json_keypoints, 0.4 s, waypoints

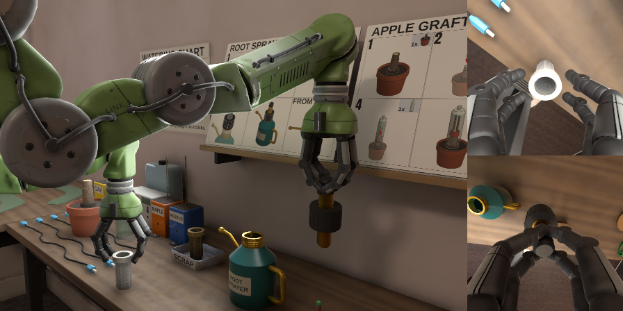R 590 -304 291, 0 0 -100, 19 -98 0, 0, tips 20 -3 145, 18 6 145, -18 4 145, -18 -5 145. L 405 130 84, -1 0 -100, 67 -74 0, 53, tips 19 34 147, 18 -35 147, -18 -34 147, -18 34 147. Base. Camera -22 -715 455, 67 73 -15, 73 -68 0
{"right": {"points": [589.6, -303.5, 411.1, 588.0, -293.9, 291.1, 591.8, -313.5, 291.1], "thumb": [20.3, -3.2, 144.8], "index": [18.4, 6.0, 145.3], "middle": [-18.4, 3.8, 145.2], "ring": [-18.4, -5.5, 145.2]}, "left": {"points": [405.2, 130.7, 203.9, 429.1, 103.6, 83.8, 380.1, 157.4, 83.9], "thumb": [18.6, 34.3, 146.5], "index": [18.4, -34.5, 146.9], "middle": [-18.4, -33.7, 146.5], "ring": [-18.4, 34.4, 146.9]}, "base": [0.0, 0.0, 0.000]}

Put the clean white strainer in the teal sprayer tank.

{"right": {"points": [589.3, -303.6, 411.6, 587.7, -293.9, 291.6, 591.6, -313.5, 291.6], "thumb": [18.3, 24.2, 125.1], "index": [18.4, -34.5, 113.6], "middle": [-18.4, -36.1, 113.1], "ring": [-18.4, 34.1, 113.8]}, "left": {"points": [404.5, 130.2, 203.3, 420.5, 112.3, 83.3, 388.5, 147.4, 83.2], "thumb": [18.6, 20.7, 146.5], "index": [18.4, -20.1, 147.0], "middle": [-18.4, -20.5, 146.6], "ring": [-18.4, 20.5, 147.0]}, "base": [-0.1, -0.1, 0.000]}
